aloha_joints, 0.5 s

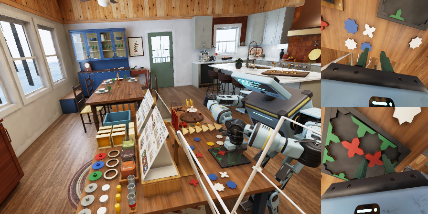R joints 131 15 -106 109 -85 75 -34, 412 -12 29, -1 -1 -100, -80 -60 1, 42. L joints 121 35 -79 89 90 -102 -43, 563 193 130, 0 1 -100, -99 13 0, 34. Torso joints 357. Base. Camera 1159 812 763, -27 -90 -35, -95 31 -6
[2.112, 0.608, -1.372, 1.560, 1.563, -1.782, -0.756, 0.31, 2.279, 0.254, -1.848, 1.911, -1.479, 1.305, -0.593, 0.38, 0.357, 0.000, 0.000, 0.000]

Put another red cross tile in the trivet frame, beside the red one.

[2.112, 0.608, -1.372, 1.559, 1.563, -1.782, -0.757, 0.31, 2.275, 0.253, -1.851, 1.910, -1.484, 1.302, -0.592, 0.52, 0.357, 0.000, 0.000, 0.000]
